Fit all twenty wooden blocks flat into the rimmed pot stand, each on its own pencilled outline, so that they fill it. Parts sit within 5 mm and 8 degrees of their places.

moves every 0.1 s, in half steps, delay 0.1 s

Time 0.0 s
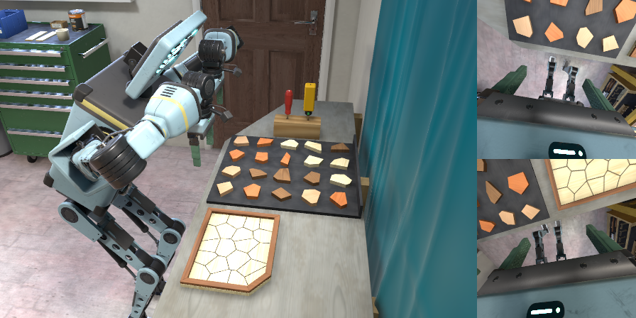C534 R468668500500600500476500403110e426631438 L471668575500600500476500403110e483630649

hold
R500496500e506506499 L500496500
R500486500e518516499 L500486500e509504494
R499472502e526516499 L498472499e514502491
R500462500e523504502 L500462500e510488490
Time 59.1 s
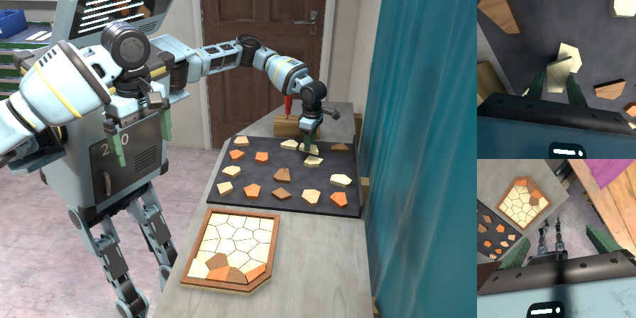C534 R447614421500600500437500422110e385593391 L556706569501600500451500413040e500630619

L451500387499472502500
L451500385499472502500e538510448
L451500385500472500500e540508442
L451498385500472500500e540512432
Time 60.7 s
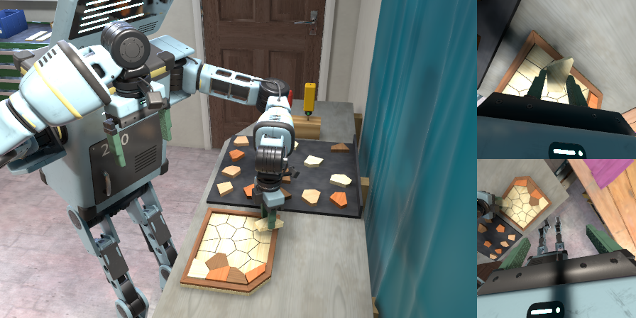C534 R447614421500600500437500422110e385593391 L512706467499600500534501406040e520643546

L452498390499474502500e458502392
L458502405497478500500
L468506425498482499500
L480512453498488499500
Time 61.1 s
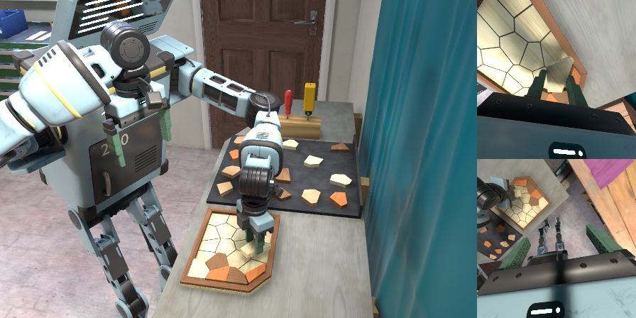C534 R447614420500600500437500422110e385593391 L503706444498600500551501414040e511644522

L489514477498494499500
L498516493
L501514498
L502510501
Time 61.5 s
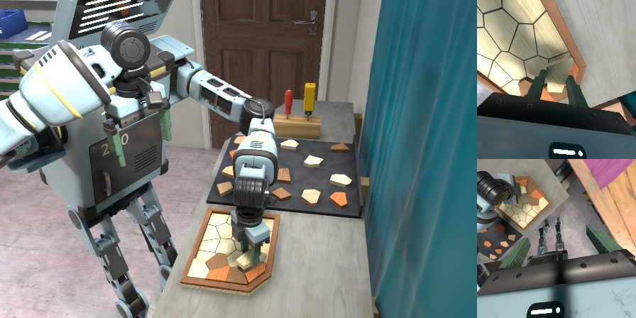C534 R447614421500600500437500422110e385593391 L501710439499600499555500417040e506646515

L500504500
hold
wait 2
L502504501503498500500
L500508503504496498500
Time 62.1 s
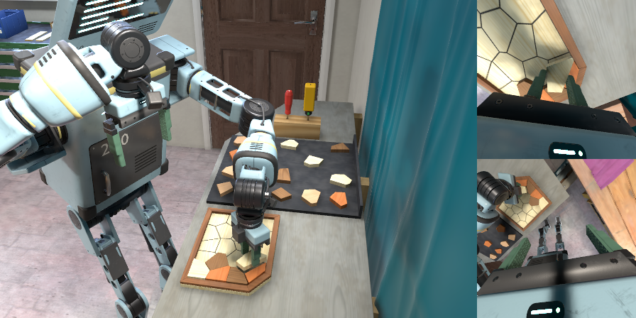C534 R447614421500600500437500422110e385593391 L501711439499600499555500416040e506646515

L499512502
L500512500
L500508500
L498504499
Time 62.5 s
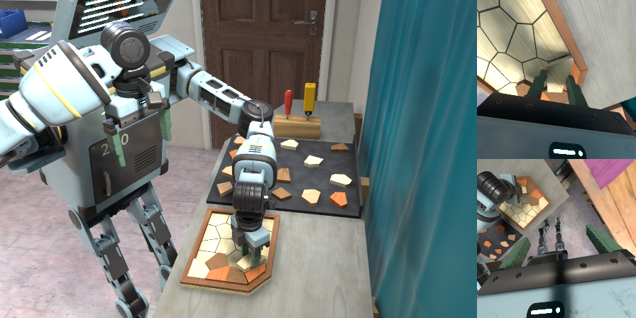C534 R447614421500600500437500422110e385593391 L501713440500600501556501417040e505647514

L500508497
L501512498
hold
L501504498
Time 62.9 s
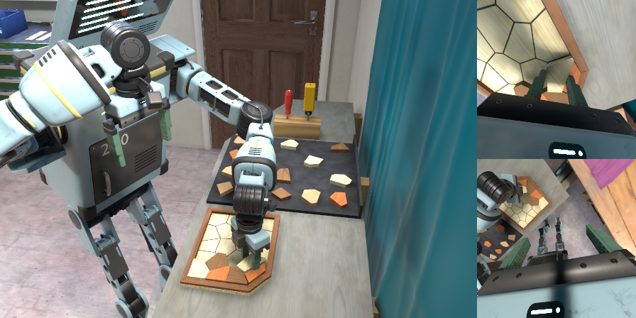C534 R447614421500600500437500422110e385593391 L501715439500600501556501417040e505648514

hold
L500500500
hold
hold
L500500500500500500510
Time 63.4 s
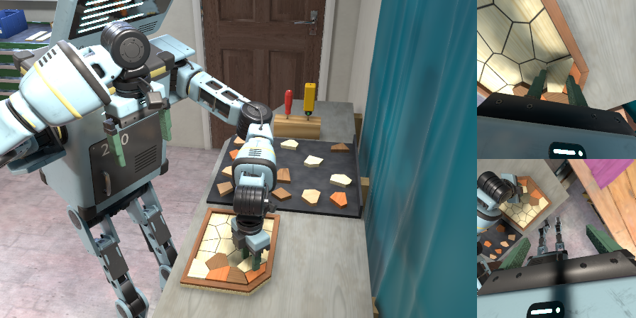C534 R447614421500600500437500422110e385593391 L501715439500600501556501417040e504648514

L500500500500500500506
hold
hold
L500490500
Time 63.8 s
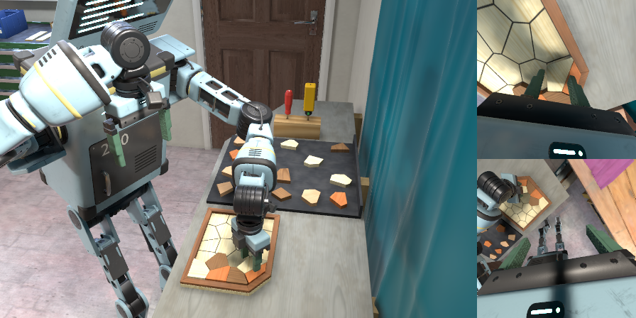C534 R447614421500600500437500422110e385593391 L501715439500600501556501417046e504648514

L500470500
L507458508500502500500
L515460521500506500500e522474521
L531472542500512500538e534478542
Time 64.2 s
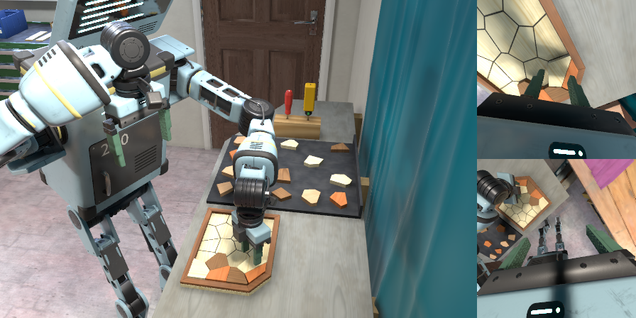C534 R447614421500600500437500422110e384593391 L502708440500600501555501417046e506646515

L551488569500518500500e544488569
L567498591500522500500e547494591
L578500604500526500500e545494605
L578502610500526503500e538494607
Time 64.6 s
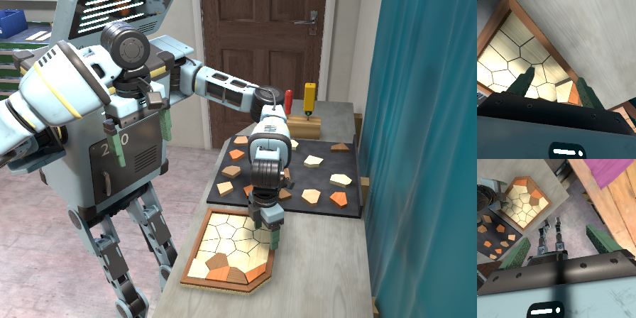C534 R447614421500600500437500422110e384593391 L514706457501600500542500409084e515642529

L577502608502526501500e529492606
L580502608500526500500e520490604
L578506610500526500500e512492603
L577512608500526500500e503494594
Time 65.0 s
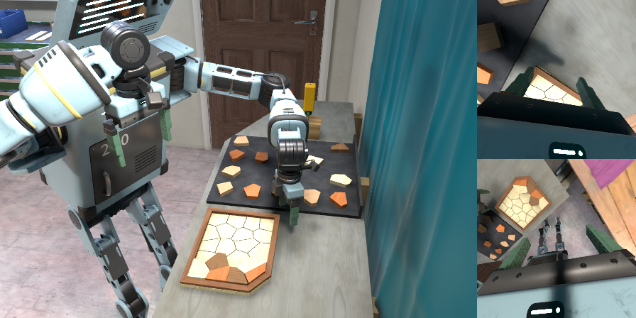C534 R447614421500600500437500422110e385593391 L531706481500600500523500403084e522641553

L578518607500526500500e498496588
L572520598500524500500e494498572
L560520584501520498500e493500557
L543512559501514498500
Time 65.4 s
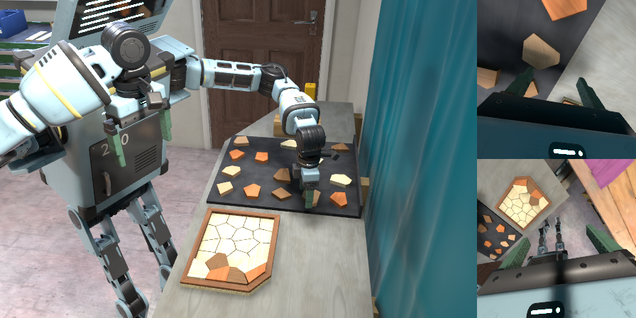C534 R447614421500600500437500422110e385593391 L547710504500600499505499400084e521640573

L522510534502508501500
L511504513
L503500502
hold
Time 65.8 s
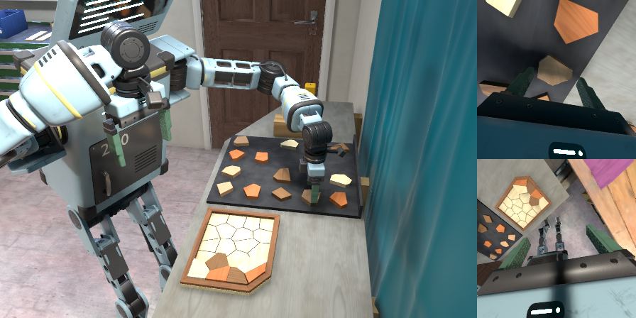C534 R447614421500600500437500422110e385593391 L551712511500600499499499400084e520640578

hold
L502512504501500498500
L504524505501502498500
L502524504
L500516500
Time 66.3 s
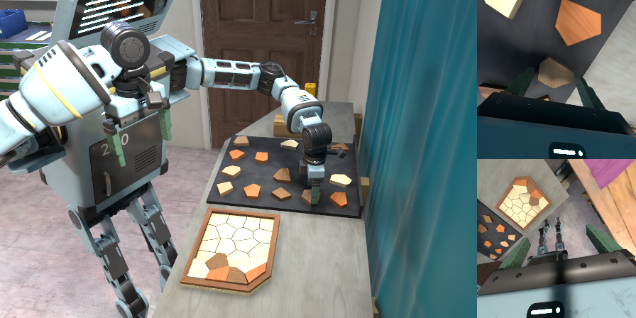C534 R447614421500600500437500422110e385593391 L552714511501600500499500400084e520641578

L500508500
hold
hold
L500500500500500500483
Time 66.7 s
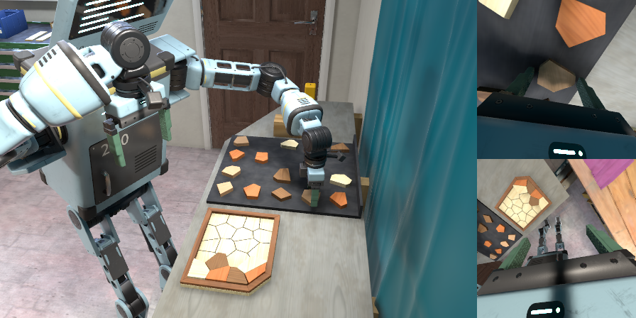C534 R447614421500600500437500422110e385593391 L552716512501600500498500400084e520642578

hold
hold
hold
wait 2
L500476500
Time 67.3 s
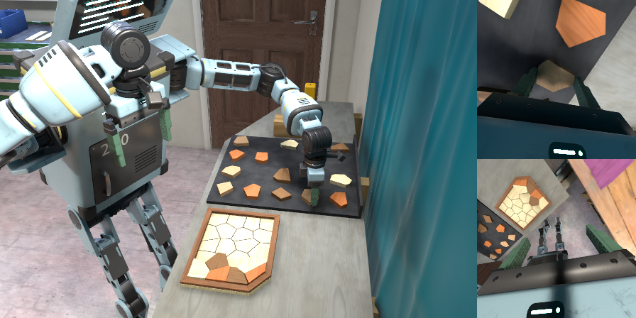C534 R447614421500600500437500422110e385593391 L552716512501600500498500400071e520642578

L497454498
L489450487500502500500
L475460474502506501500
L453474446500510500500e508490469
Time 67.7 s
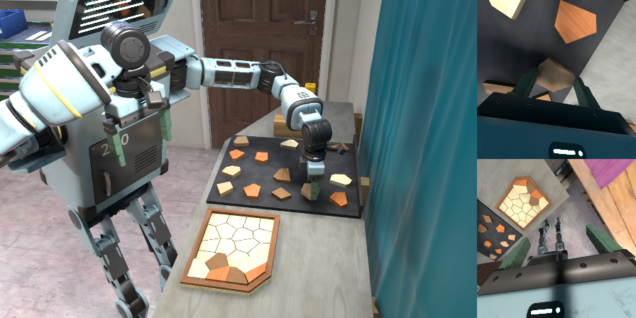C534 R447614421500600500437500422110e385593391 L551709510501600500498500400071e520639579

L431492422500514500500e508496449
L416500409500516500500e506506430
L409498401500518500500e505508419
L406502399502518501500e499510410
